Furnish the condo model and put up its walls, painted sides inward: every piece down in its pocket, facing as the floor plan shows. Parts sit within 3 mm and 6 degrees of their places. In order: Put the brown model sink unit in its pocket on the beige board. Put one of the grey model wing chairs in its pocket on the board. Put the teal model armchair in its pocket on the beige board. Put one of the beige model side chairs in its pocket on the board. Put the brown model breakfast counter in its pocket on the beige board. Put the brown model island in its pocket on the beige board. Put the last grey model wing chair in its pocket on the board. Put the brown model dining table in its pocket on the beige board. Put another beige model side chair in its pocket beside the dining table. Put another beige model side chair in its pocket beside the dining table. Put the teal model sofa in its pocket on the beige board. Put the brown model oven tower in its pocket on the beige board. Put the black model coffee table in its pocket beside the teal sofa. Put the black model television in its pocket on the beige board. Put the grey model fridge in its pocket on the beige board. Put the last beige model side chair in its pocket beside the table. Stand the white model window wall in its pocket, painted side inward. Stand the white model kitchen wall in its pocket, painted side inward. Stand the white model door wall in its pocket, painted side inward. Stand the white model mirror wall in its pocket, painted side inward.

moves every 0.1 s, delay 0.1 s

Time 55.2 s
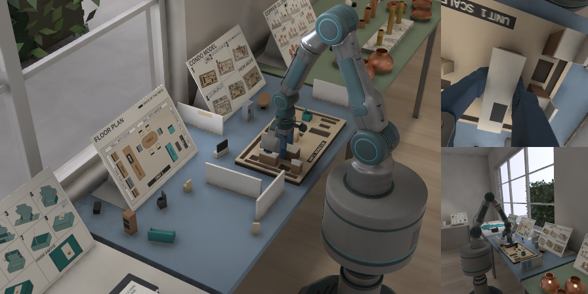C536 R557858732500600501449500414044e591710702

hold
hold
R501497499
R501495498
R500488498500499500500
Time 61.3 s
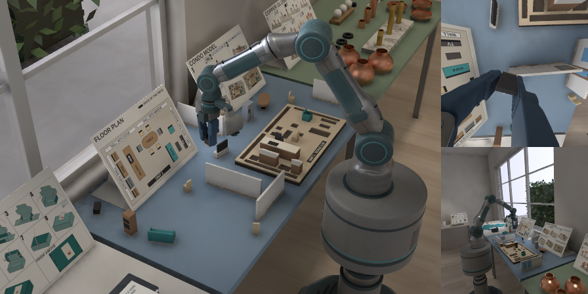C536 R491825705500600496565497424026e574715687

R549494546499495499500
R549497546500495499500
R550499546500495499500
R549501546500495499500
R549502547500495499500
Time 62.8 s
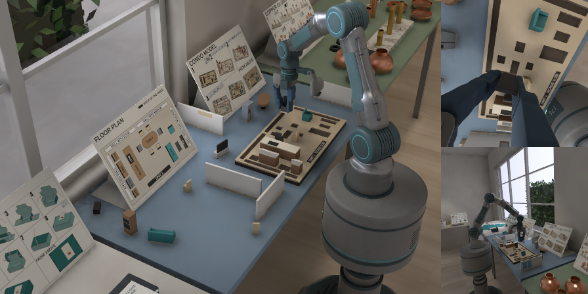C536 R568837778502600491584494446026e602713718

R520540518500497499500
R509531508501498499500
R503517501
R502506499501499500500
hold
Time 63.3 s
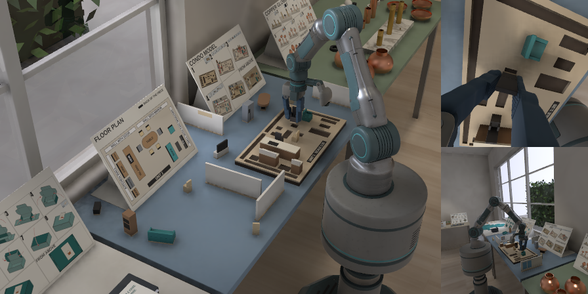C536 R577855787503600491586493450026e601722732

hold
R501503499500501500500
R502507498
R502507498
R501504499500500501500
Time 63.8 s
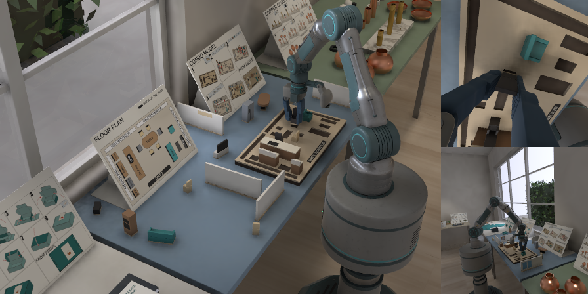C536 R577857787502600491586493449026e601723733

hold
R500500499
R500500501
R499500503
R500500502503500500500
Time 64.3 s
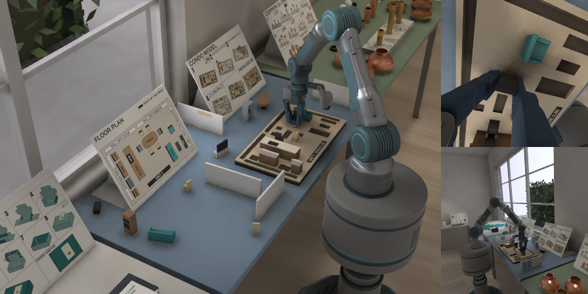C536 R577858787502600491586494449026e601724734

R500502500506500501500
R501503499507501502500
R501504498506501502500
hold
hold
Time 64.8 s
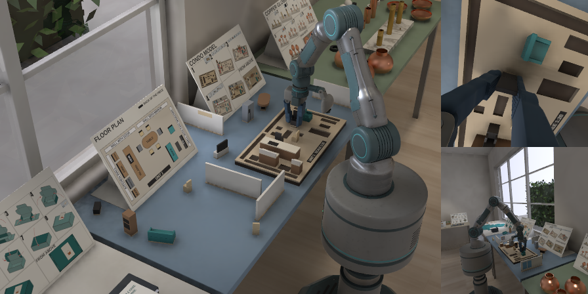C536 R577859787499600500586501449026e601721732

hold
hold
R501499499501499500510
R501499499501500500508
hold
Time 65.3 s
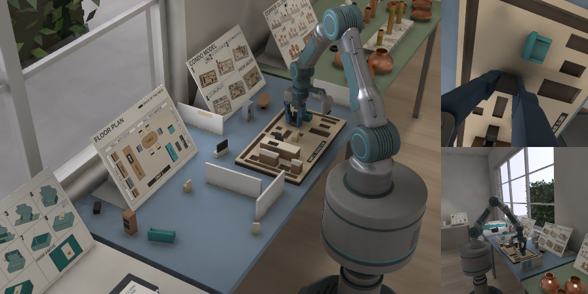C536 R577860787499600500586501449026e601722732

R500498500500500500500
R500498499
R501496499
R502492498
R502482498
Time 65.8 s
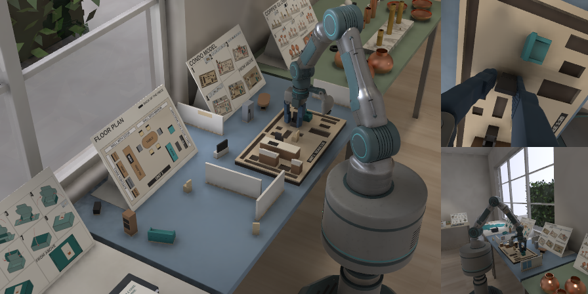C536 R578860787499600500586501449034e601722732

R501472498
R500461499
R498457502500499499500
R490465516498496500500
R481479532496493500527
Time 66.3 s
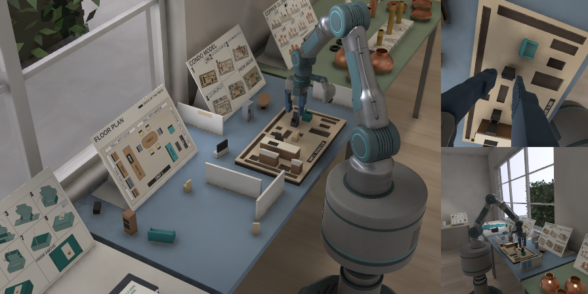C536 R578844787499600500586501449034e605715723

R474492547495490501500
R469498555495488501500
R468503557495488502500
R468508556495488502500
R470515552496488503500
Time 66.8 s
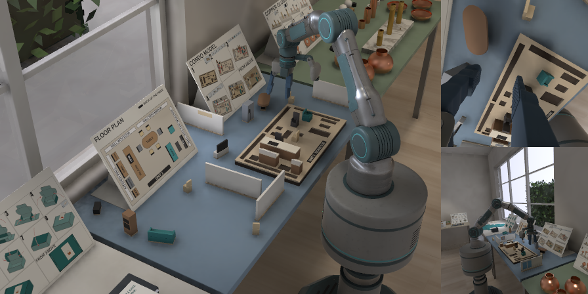C536 R566839808499600492593498464061e598730740

R473521547497489503500
R480525534498492503500
R488526520499495502500
R495518508500497501500
hold
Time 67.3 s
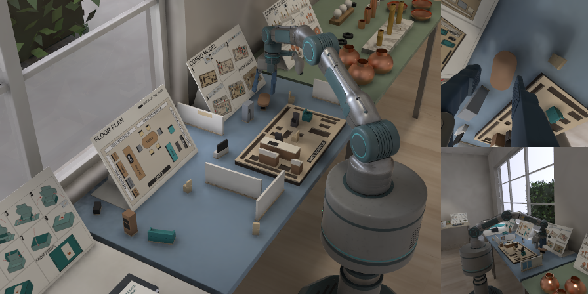C536 R552850833498599484599499483061e590761758

hold
hold
hold
hold
hold
R501498498
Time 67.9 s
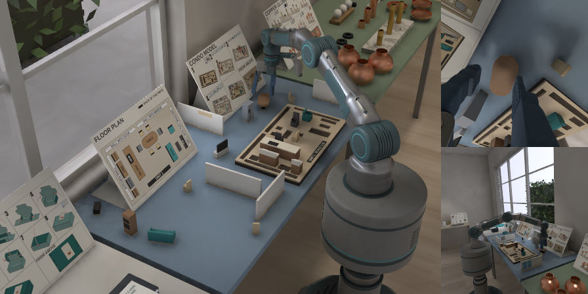C536 R552852834498599484599500484061e589763759

hold
hold
hold
R502504498500501501500
R503509498
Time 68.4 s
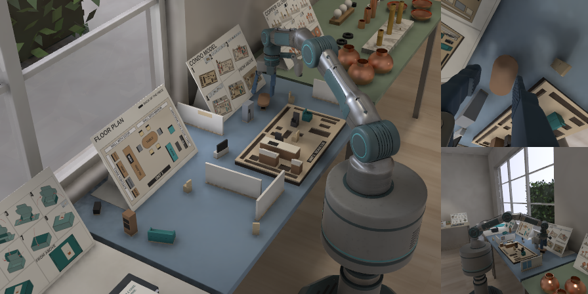C536 R552852833497599484599500484061e589762759

R502512498
R499512498500500500483
R499507498
hold
hold
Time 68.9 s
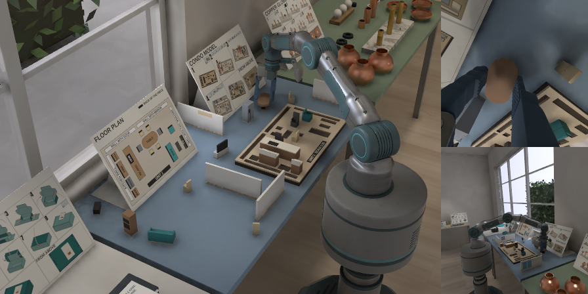C536 R552858833497599484599500483049e589764760

R500496499
R500486498500501500494
R501474496500502500500
R504458487500503500500
R508449476499505499500
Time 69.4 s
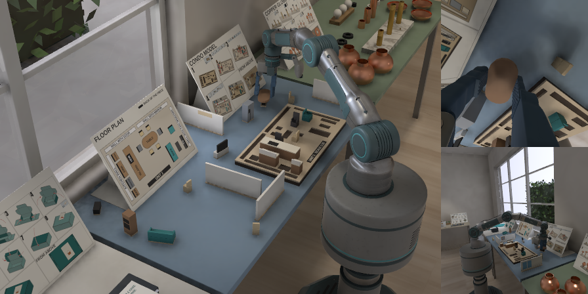C536 R552851833497599484598500481049e590761759

R512450464499506499500
R515459453498507498500
R517470445498508498500
R518478441498508498500
R519488438498508498500
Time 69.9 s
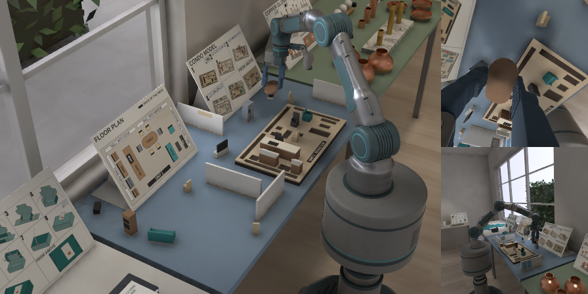C536 R559830810496599484595498469049e596733742

R520497438497509498500
R520507438497508498500
R519516441498508498500
R516529449498507498500
R512538459498506499500
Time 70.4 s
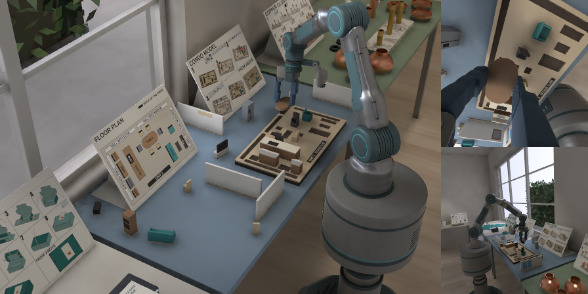C536 R569834779496598482589495454049e603715723

R507538476498504499500
R503529490499502499500
R501515497
R501504498
hold
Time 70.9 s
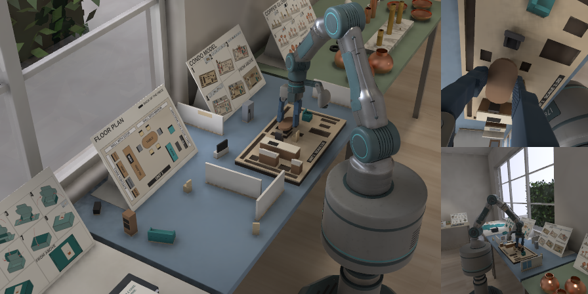C536 R571849771497598479586492450049e601717725

hold
R500503500501501500500
R500507500
R500507499501501501500
R501504499
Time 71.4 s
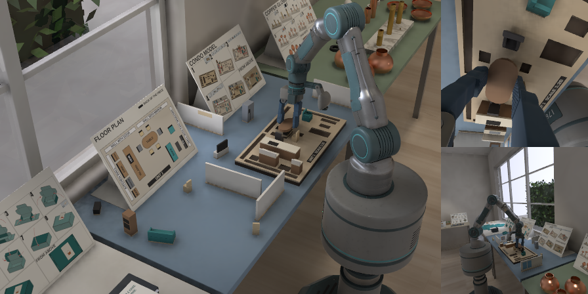C536 R571851771497598480586493449049e601718726

R501501499
R500500500500500500500
R499499502
R499500503
R500501501502500501500
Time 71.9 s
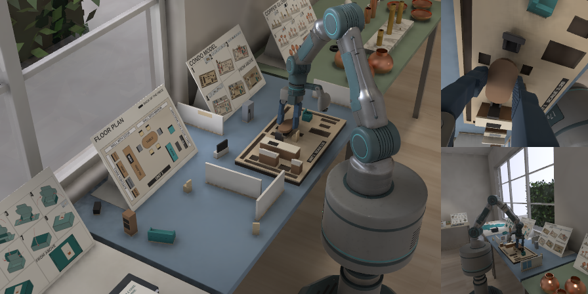C536 R571852772496598480586493449049e601718727

R501502499504500503500
R502502498505500504500
R502503497505500503500
hold
hold
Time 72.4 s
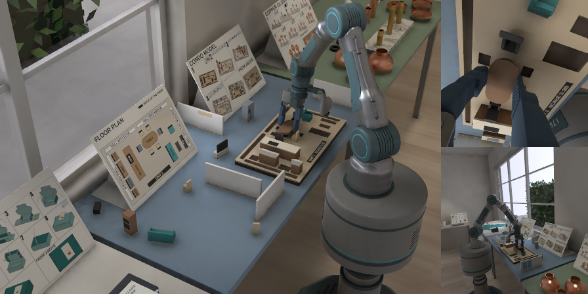C536 R572854771491599487586501449049e602717725

hold
R500499499500500500510
R500499498500500500508
hold
hold
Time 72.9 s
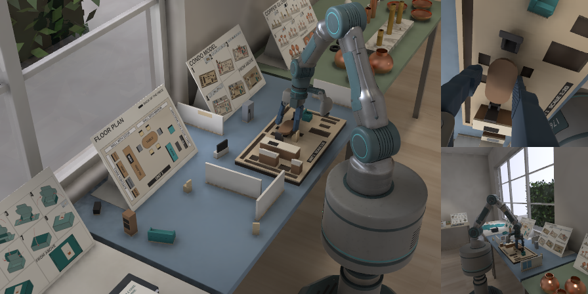C536 R572854771491599486586500449059e602717725

hold
R501497499
R502493498
R502484499501502500500
R501475502501505499500
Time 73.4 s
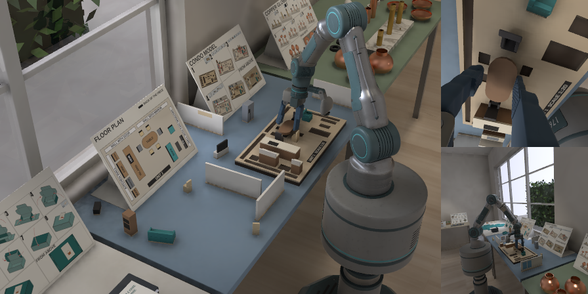C536 R572853771492599486586500449057e603716725

R500465514500512498500
R500459528500519497477
R501463543501525496500
R501472552501528495500
R501483558501530495500
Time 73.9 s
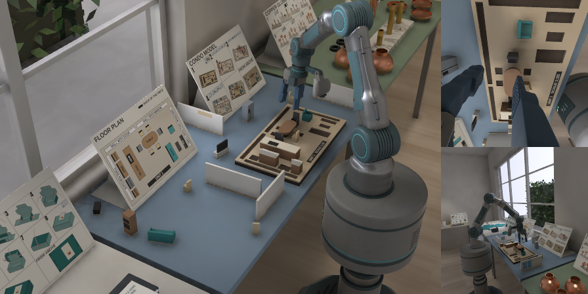C536 R572835785493599490566497425051e606713720

R501491561502530495500
R502497562503531495500
R501503561503531496500
R501511559503531497500
R502518557504530497500
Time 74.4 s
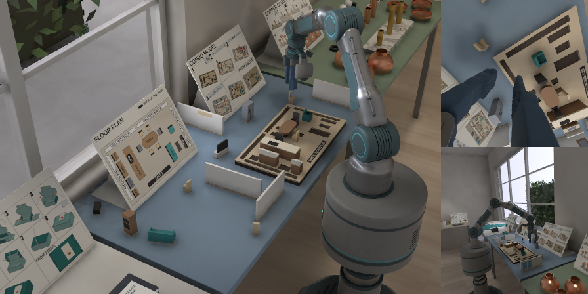C536 R573833817497600494515495401034e603726737

R501528551504528498500
R500535542504525498500
R501534527503518499500
R501527512503511499500
R501514502502505500500
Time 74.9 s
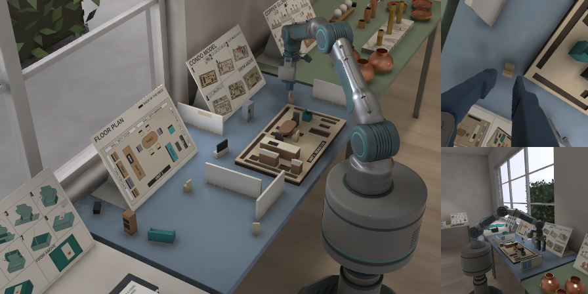C536 R573848839500600499472499404034e600747755

hold
R500499499
hold
R500500499
R501505498
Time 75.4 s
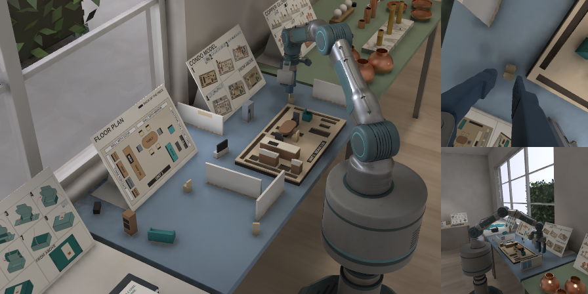C536 R573851839500600500470500405034e600748756

R501511498501499501500
R501519498
R501523499500499500500
R500523500
R500517500500500500483
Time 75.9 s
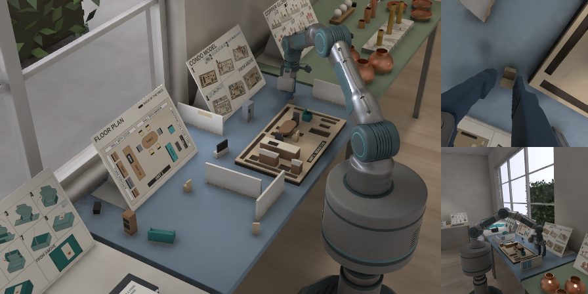C536 R574860839499600500471500404034e600751757

R501508499
R501501499
hold
R500496499
R500485498
